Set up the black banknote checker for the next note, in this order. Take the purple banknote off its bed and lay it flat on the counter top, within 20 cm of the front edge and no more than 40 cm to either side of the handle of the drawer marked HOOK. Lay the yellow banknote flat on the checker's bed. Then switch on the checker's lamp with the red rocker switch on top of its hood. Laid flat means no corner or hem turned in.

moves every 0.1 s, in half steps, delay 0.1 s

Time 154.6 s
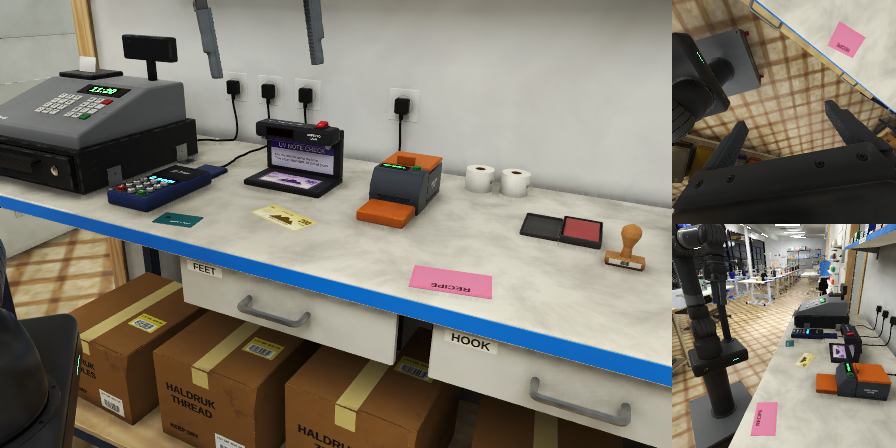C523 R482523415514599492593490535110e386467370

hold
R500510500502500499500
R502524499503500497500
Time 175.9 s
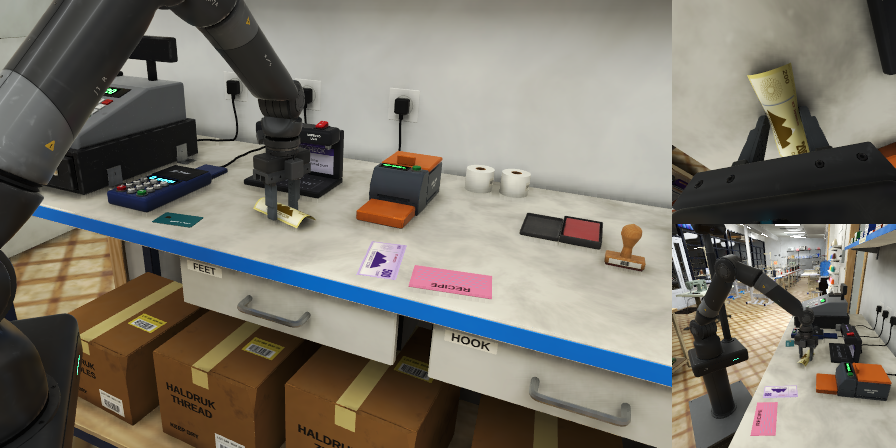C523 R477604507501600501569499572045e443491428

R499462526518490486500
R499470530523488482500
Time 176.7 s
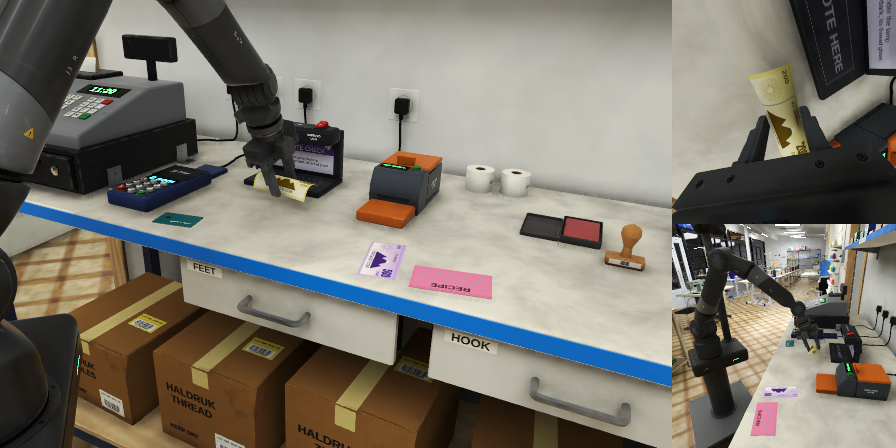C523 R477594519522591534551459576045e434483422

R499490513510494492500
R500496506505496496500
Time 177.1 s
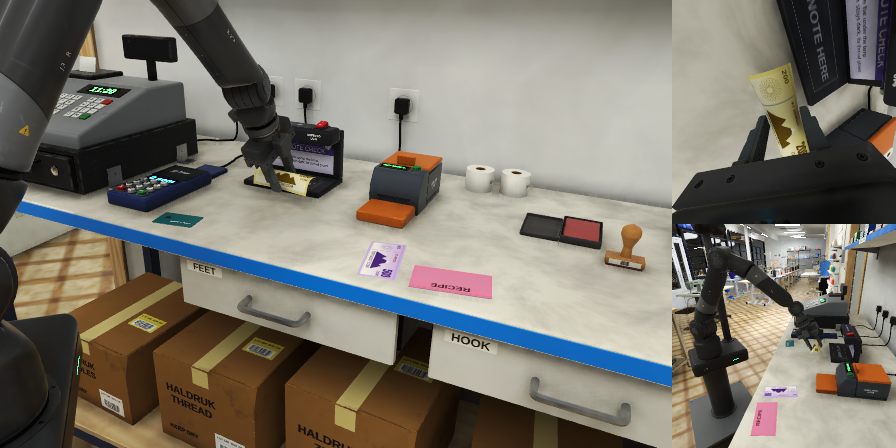C523 R477593521525588539547453575045e432482422

hold
R496498517500498500500
R489494537500496500500
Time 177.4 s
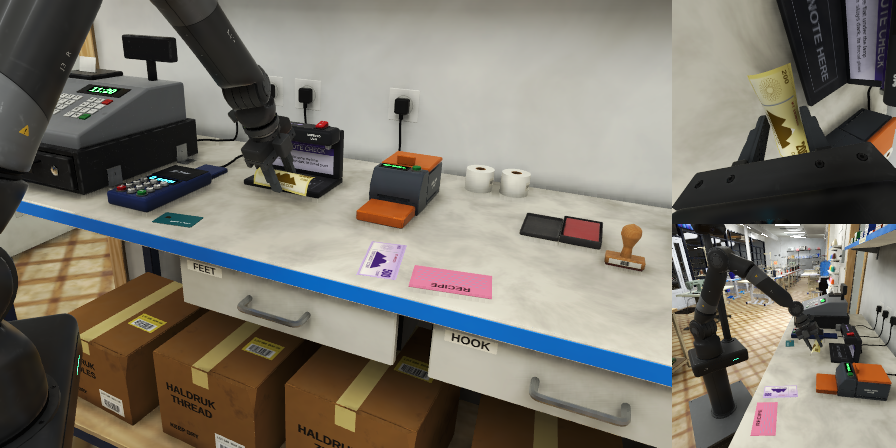C523 R477593521525589539547453575045e433483423

R480492564502490499500
R476490582504488499500
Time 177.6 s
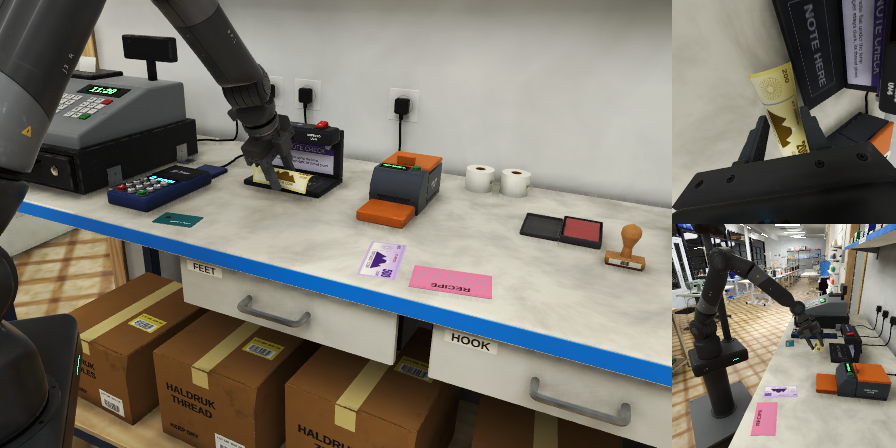C523 R475593526524588540545453576045e433485425

R484498590509490496500
R495506586515492494500
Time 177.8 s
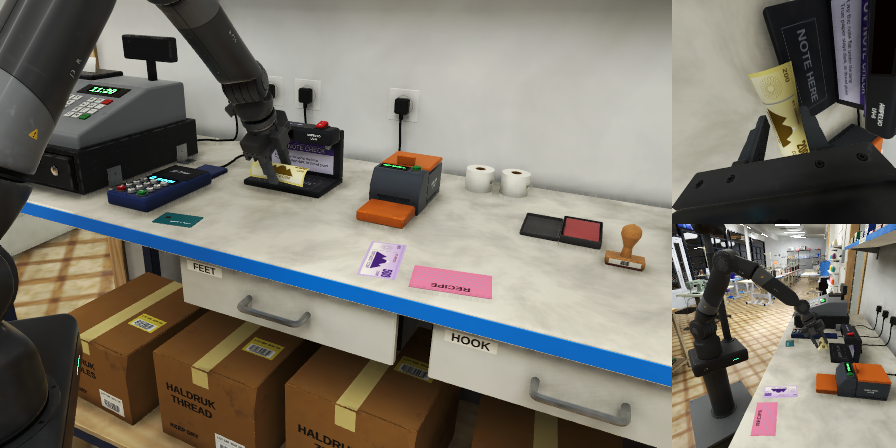C523 R473592536523588543541452577045e434488430

R509514572518494491500
R517516560520498490500
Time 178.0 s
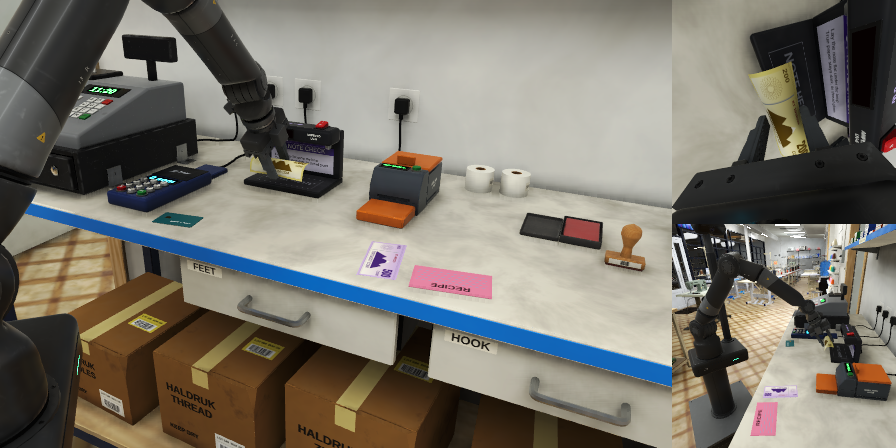C523 R473593544523585548538447576045e434491435

R517516543518500491500
R514512529514500492500
